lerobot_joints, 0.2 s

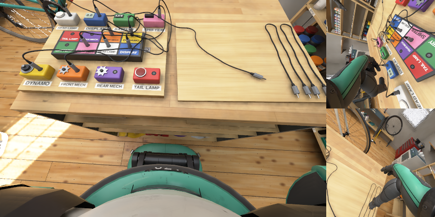R joints 119 55 -55 89 -105 103 -151, 572 -300 302, 0 0 -100, 100 0 0, 96, tips 15 -12 123, 21 106 124, 4 106 125, -13 107 122, -28 104 102. L joints 72 50 -18 82 87 -92 -78, 629 340 122, 47 4 -88, -8 100 1, 10, tips 17 -29 106, 18 -65 108, 6 -44 74, -10 -40 66, -21 -39 60. Torso joints 127. Base. Head 3 53. Camera 190 4 311, 35 3 -94, 5 -100 -1
{"right_j1.pos": 118.9, "right_j2.pos": 54.6, "right_j3.pos": -55.4, "right_j4.pos": 89.5, "right_j5.pos": -104.7, "right_j6.pos": 103.3, "right_j7.pos": -151.3, "right_grip.pos": 100, "right_thumb_x.pos": 14.9, "right_thumb_y.pos": -12.0, "right_thumb_z.pos": 123.1, "right_index_x.pos": 21.1, "right_index_y.pos": 105.6, "right_index_z.pos": 124.2, "right_middle_x.pos": 3.9, "right_middle_y.pos": 106.3, "right_middle_z.pos": 125.3, "right_ring_x.pos": -12.5, "right_ring_y.pos": 106.7, "right_ring_z.pos": 121.6, "right_little_x.pos": -28.1, "right_little_y.pos": 104.4, "right_little_z.pos": 102.2, "left_j1.pos": 72.1, "left_j2.pos": 49.9, "left_j3.pos": -17.5, "left_j4.pos": 81.5, "left_j5.pos": 86.7, "left_j6.pos": -92.3, "left_j7.pos": -78.3, "left_grip.pos": 10, "left_thumb_x.pos": 17.4, "left_thumb_y.pos": -29.2, "left_thumb_z.pos": 106.3, "left_index_x.pos": 17.6, "left_index_y.pos": -64.9, "left_index_z.pos": 107.9, "left_middle_x.pos": 6.3, "left_middle_y.pos": -43.6, "left_middle_z.pos": 73.8, "left_ring_x.pos": -9.8, "left_ring_y.pos": -40.1, "left_ring_z.pos": 66.0, "left_little_x.pos": -21.4, "left_little_y.pos": -38.8, "left_little_z.pos": 59.7, "t1.pos": 126.8, "forward.pos": 0.0, "left.pos": 0.0, "turn_left.pos": 0.0, "pan.pos": 2.9, "tilt.pos": 52.7}

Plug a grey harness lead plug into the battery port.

{"right_j1.pos": 118.8, "right_j2.pos": 54.6, "right_j3.pos": -55.5, "right_j4.pos": 89.5, "right_j5.pos": -104.7, "right_j6.pos": 103.2, "right_j7.pos": -151.3, "right_grip.pos": 100, "right_thumb_x.pos": 14.9, "right_thumb_y.pos": -12.0, "right_thumb_z.pos": 123.1, "right_index_x.pos": 21.1, "right_index_y.pos": 105.6, "right_index_z.pos": 124.2, "right_middle_x.pos": 3.9, "right_middle_y.pos": 106.3, "right_middle_z.pos": 125.3, "right_ring_x.pos": -12.6, "right_ring_y.pos": 106.7, "right_ring_z.pos": 121.6, "right_little_x.pos": -28.2, "right_little_y.pos": 104.3, "right_little_z.pos": 102.2, "left_j1.pos": 73.5, "left_j2.pos": 48.5, "left_j3.pos": -18.8, "left_j4.pos": 80.2, "left_j5.pos": 86.2, "left_j6.pos": -92.9, "left_j7.pos": -78.3, "left_grip.pos": 11, "left_thumb_x.pos": 17.4, "left_thumb_y.pos": -28.7, "left_thumb_z.pos": 106.2, "left_index_x.pos": 17.6, "left_index_y.pos": -65.1, "left_index_z.pos": 107.9, "left_middle_x.pos": 6.3, "left_middle_y.pos": -43.7, "left_middle_z.pos": 74.0, "left_ring_x.pos": -9.8, "left_ring_y.pos": -40.1, "left_ring_z.pos": 66.0, "left_little_x.pos": -21.3, "left_little_y.pos": -39.3, "left_little_z.pos": 59.9, "t1.pos": 126.8, "forward.pos": 0.0, "left.pos": 0.0, "turn_left.pos": 0.0, "pan.pos": 2.9, "tilt.pos": 52.7}
